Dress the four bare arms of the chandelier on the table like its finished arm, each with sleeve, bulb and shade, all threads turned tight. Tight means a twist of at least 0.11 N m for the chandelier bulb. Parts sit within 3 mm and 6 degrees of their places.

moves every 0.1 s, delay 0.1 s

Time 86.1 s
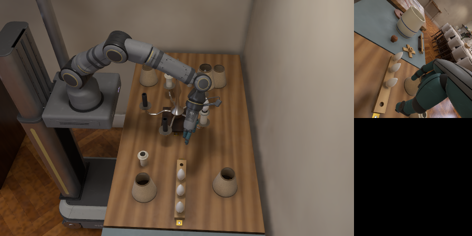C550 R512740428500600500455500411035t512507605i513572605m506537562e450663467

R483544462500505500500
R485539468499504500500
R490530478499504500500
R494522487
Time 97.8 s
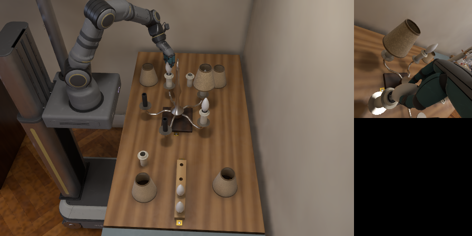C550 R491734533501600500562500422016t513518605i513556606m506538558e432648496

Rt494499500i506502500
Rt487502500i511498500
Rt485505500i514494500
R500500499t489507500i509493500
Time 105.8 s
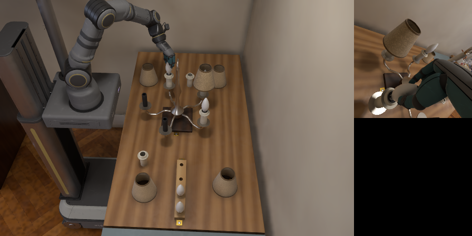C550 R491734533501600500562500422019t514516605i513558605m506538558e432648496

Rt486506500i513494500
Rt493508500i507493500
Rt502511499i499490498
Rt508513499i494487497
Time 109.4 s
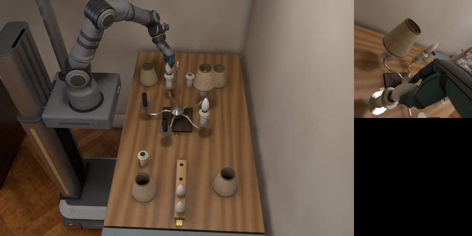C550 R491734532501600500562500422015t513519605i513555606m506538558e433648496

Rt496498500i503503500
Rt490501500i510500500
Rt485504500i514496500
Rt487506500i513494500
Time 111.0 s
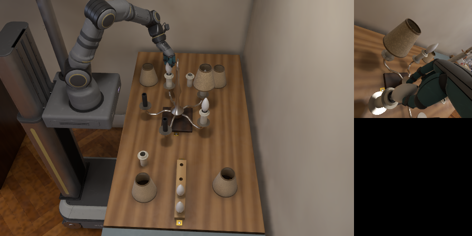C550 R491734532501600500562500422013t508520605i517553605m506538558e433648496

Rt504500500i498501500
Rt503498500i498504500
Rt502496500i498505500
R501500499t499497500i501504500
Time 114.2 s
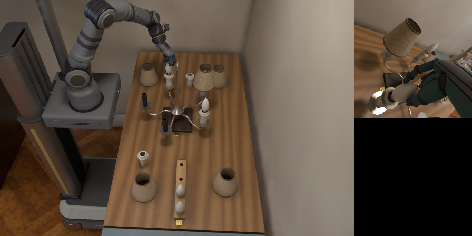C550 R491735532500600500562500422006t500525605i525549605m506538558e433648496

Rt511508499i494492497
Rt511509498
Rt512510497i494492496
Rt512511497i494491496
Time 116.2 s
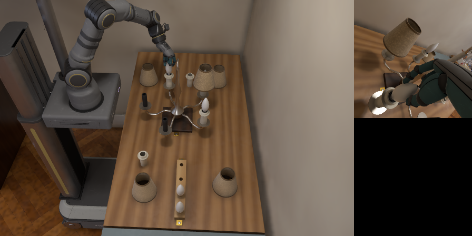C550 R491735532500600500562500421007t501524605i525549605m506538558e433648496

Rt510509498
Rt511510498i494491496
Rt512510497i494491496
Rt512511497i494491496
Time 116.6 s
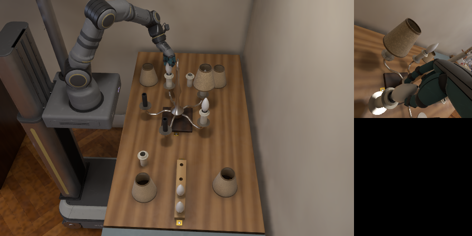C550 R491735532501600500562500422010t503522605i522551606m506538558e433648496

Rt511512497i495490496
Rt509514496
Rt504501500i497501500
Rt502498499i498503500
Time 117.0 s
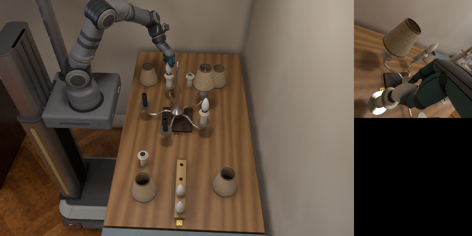C550 R491735532501600500562500422014t511520605i515554605m506538558e433648496

Rt502496500i499505500
R501500499t500497500i501504500
Rt494499500i506502500
Rt488502500i512498500
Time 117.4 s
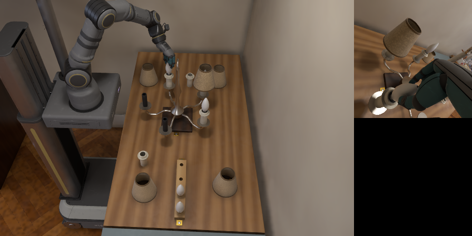C550 R491735532501600500562500422018t514517605i512557605m506538558e433648496

Rt485506500i514495500
Rt490507500i510493500
Rt498510500i502491499
Rt506512499i495488497
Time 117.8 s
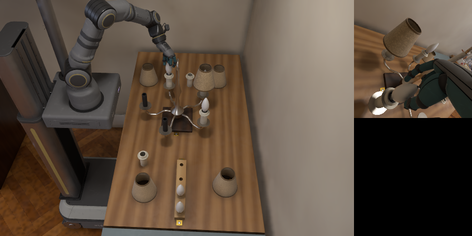C550 R491735532500600500562500421014t500520605i527555606m506538558e433648496

Rt509513498i493487496
Rt510509499i494491497
Rt510508499
Rt510508499i494492497
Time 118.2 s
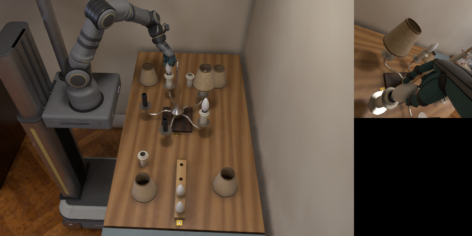C550 R491735532500600500562500421007t501524605i525549605m506538558e433648496

Rt511509498i494492496
Rt512510497i494492496
Rt512511497i494491496
Rt511512497i495490497
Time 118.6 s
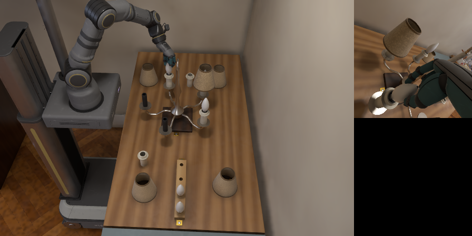C550 R491735532501600500562500422011t505521605i520552605m506538558e433648496

Rt510513497i496490497
hold
Rt504500500i498502500
Rt502497499i499505500
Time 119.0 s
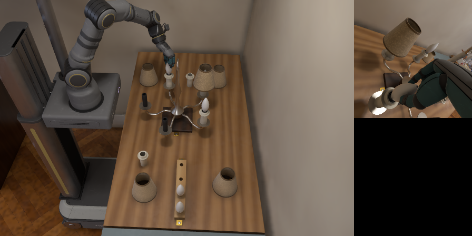C550 R491735532501600500562500422014t513519605i513554605m506538558e433648496

R501500500t501496500i499505500
Rt496498500i504503500
Rt489501500i509500500
R500500499t485505500i514496500
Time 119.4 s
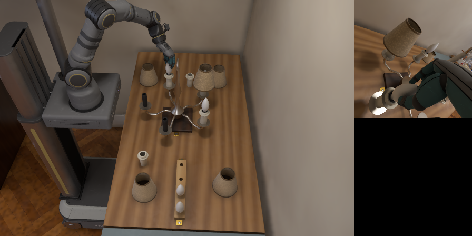C550 R491735532501600500562500422019t514516605i513558605m506538558e433648496

Rt486506500i512494500
Rt494508499i505492499
Rt503511499i497489498
Rt509514498i493487496
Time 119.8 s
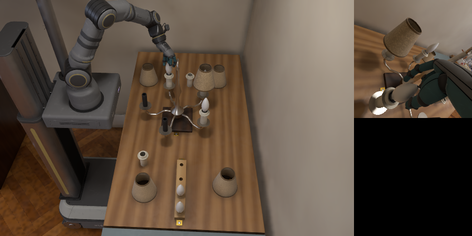C550 R491735533500600500562500421012t498521605i527553605m506538558e433648496

Rt511509499i494490497
hold
Rt511508499i495492497
Rt511509498i494492496
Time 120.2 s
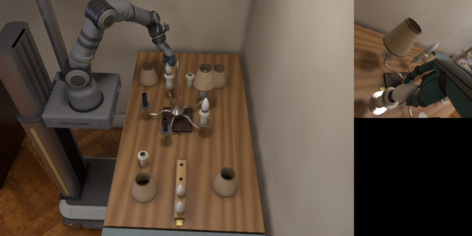C550 R491735533501600500562500421007t501524605i524550605m506538558e433648496

Rt512509498i494491496
Rt512510497i494491496
Rt512511497i495490496
Ri495490497
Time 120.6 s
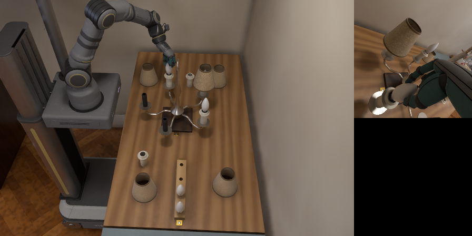C550 R491735532501600500562500422012t506521605i520552605m506538558e433648496

Rt509513497
Rt505500500i497501500
Rt503498500i498504500
Rt502496500i499505500
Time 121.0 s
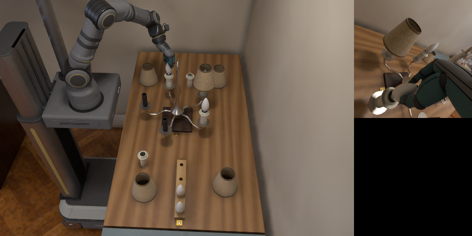C550 R491735532501600500562500422014t512520605i513554605m506538558e433648496

R501500499t499497500i502504500
Rt492499500i508501500
Rt486503500i513497500
Rt485506500i513494500
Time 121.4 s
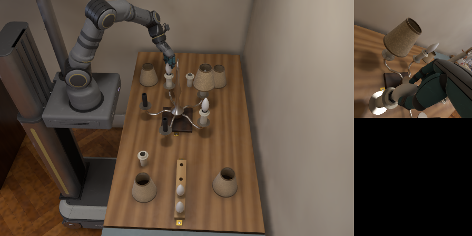C550 R491735533500600500562500422020t512516605i515559606m506538558e433648496

R500500499t491508499i508493499
Rt500510499i500490498
Rt507513499i494488497
Rt509513499i493487497
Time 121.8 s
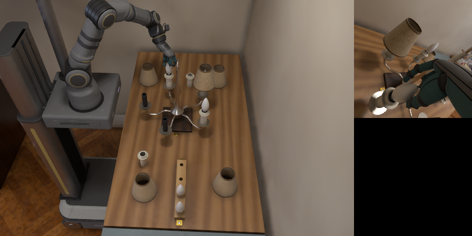C550 R491735532500600500562500421009t499523605i527552605m506538558e433648496

Rt511508500i495491498
Rt511508499i495492497
Rt511508498i494492496
Rt512509498i494492496
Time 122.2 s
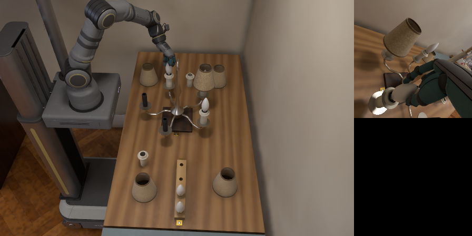C550 R491735532501600500562500421007t501524605i524549605m506538558e433648496

Rt512510497i494491496
Ri494491496
Rt511512497
Rt510513497i497489497
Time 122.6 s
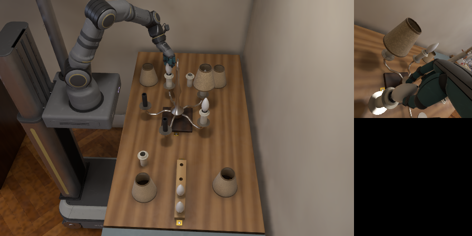C550 R491735532501600500562500422013t507520605i518553605m506538558e433648496

Ri499489497
Rt504499499i498503500
Rt502496500i498505500
Rt500496500i499505500
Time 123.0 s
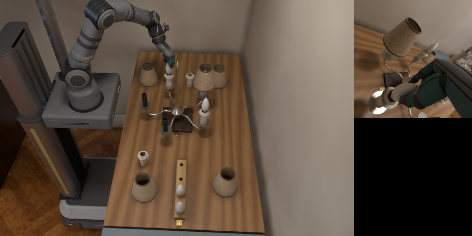C550 R491735532501600500562500422015t513519605i513555605m506538558e433648496

Rt495498500i505503500
Rt489501500i511499500
Rt485505500i514495500
Rt488507500i511493500
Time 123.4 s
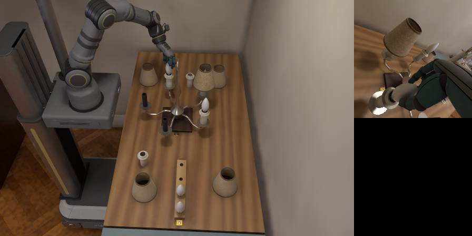C550 R491735532500600500562500422020t509516605i517559606m506538558e433648496

Rt496509500i504492499
Rt505512499i497489498
Rt509514498i493487496
Rt511509499i494491497
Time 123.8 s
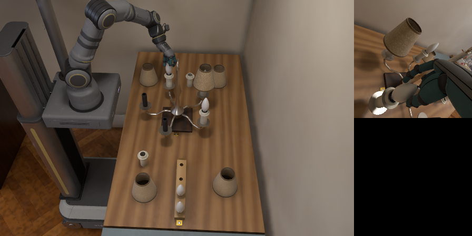C550 R491735532500600500562500421008t500524605i526550605m506538558e433648496

hold
Ri494492497
Rt511509498i494492496
Rt511510497i493492496
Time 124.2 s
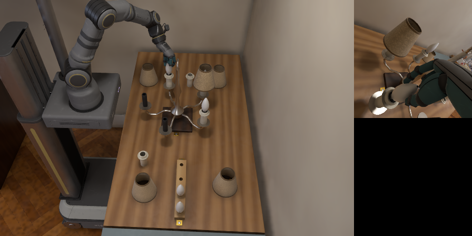C550 R491735532501600500562500422008t502523605i524550605m506538558e433648496

Rt512511497i494491496
Rt512512497i495490497
Ri496489497
hold
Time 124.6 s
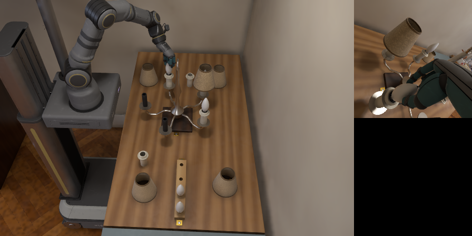C550 R491735532501600500562500422013t508520605i517553605m506538558e433648496

Rt504500500i498501500
Rt502497499i499504499
Rt501496499i499505499
Rt498497499i503504499
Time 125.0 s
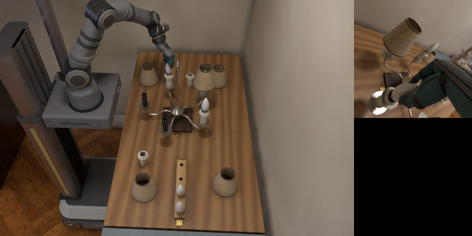C550 R491735532501600500562500422015t513519605i513555606m506538558e433648496

Rt491500500i509501500
R500500499t486504500i514497500
Rt486506500i513494500
Rt493508500i507492500
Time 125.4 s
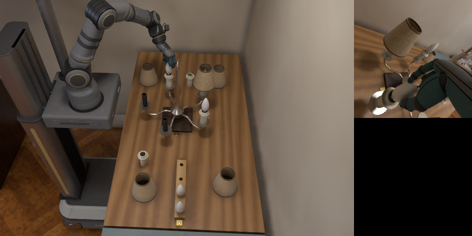C550 R491735532500600500562500421019t506516605i520558605m506538558e433648496

Rt502511500i499490499
Rt508513499i494487497
Rt511510499i493489497
R501500499t510508499
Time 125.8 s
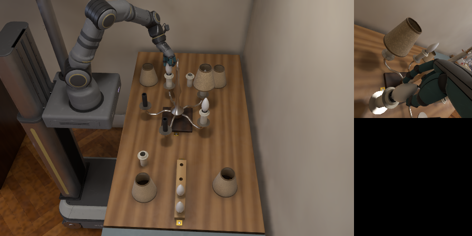C550 R491735533500600500562500422007t500525605i526549605m506538558e433648496

Rt510508499i494492497
Rt510509498i494492496
Rt511509498i494492496
Rt512510497i494491496
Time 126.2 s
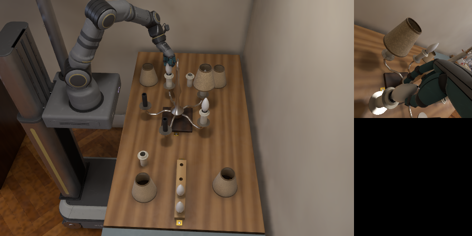C550 R491735532501600500562500422009t503523605i523550605m506538558e433648496

Rt512511497i494491497
Rt511512497i495490497
hold
Rt505501500i497501500
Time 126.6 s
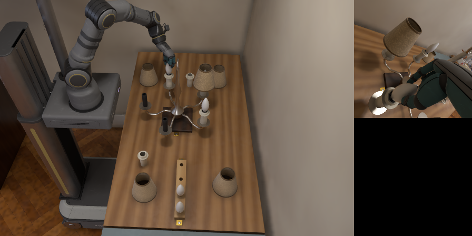C550 R491735532501600500562500422014t510520605i516553605m506538558e433648496

Rt503498500i498503500
Rt502496500i498505500
Rt500497500i500504500
Rt494499500i506502500
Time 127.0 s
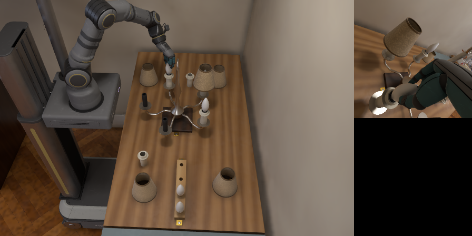C550 R491735533501600500562500422017t514517605i513557606m506538558e433648496

Rt487502500i512498500
Rt485506500i514495500
Rt490507499i510493499
Rt498510499i502491498
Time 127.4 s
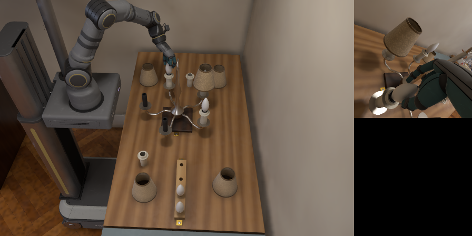C550 R491735533500600500562500421018t503517605i523557606m506538558e433649496

Rt506512499i496488497
Rt509513499i493487497
Rt510509500i494491498
Rt510508499
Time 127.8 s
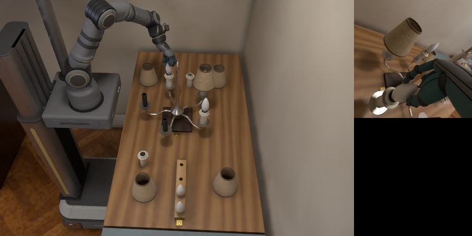C550 R491735533500600500562500421006t500525605i525549604m506538558e433648496

Rt511508499i494492497
Rt511509498i494492496
Rt512510497i494492496
Rt512511497i494491496
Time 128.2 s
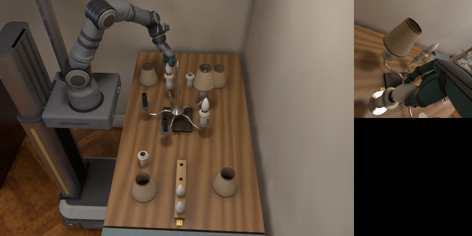C550 R491735532501600500562500422010t503522605i522550605m506538558e433648496

Ri495491496
Rt510513497i496490497
hold
Rt503500499i497502500
